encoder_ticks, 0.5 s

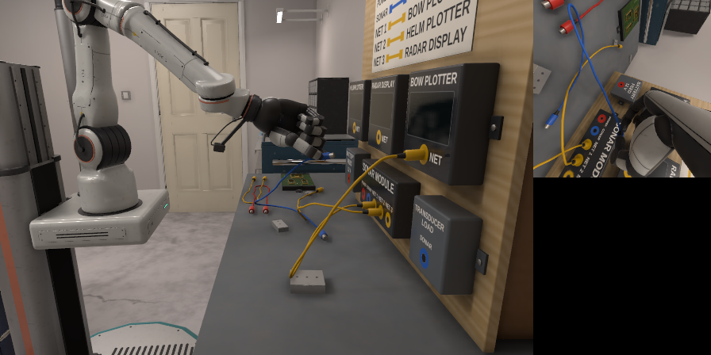R joints 25 -2 130 -65 -32 -16, 627 -183 1036, 73 -54 -42, 53 84 -15, 1, tips 27 50 155, 29 80 157, 9 64 89, -14 61 79, -31 60 72. Torso joints 456. Base. Camera 448 -959 1175, 5 97 -23, 100 -5 -1
2336,2026,3528,1304,1679,1867,1,27,50,155,29,80,157,9,64,89,-14,61,79,-31,60,72,456,0,0,2048

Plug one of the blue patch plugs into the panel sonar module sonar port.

2395,2138,3366,904,1493,2138,0,30,70,144,29,63,146,9,63,90,-14,60,80,-30,59,72,456,0,0,2048
